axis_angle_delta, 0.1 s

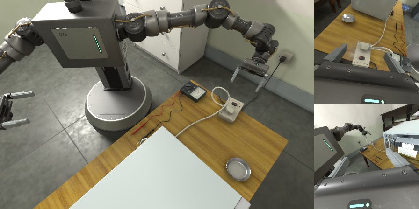R 489 -104 334, -26 96 -8, 96 26 -7, 110. L 253 787 169, 68 -50 -54, -59 -81 0, 110. Camera 821 406 801, -58 -6 -81, -3 100 -6

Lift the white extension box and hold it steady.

right position: 0.0 0.0 -1.8
left position: 0.0 0.0 -1.8; rotation: 0.57 0.15 0.81 0.2
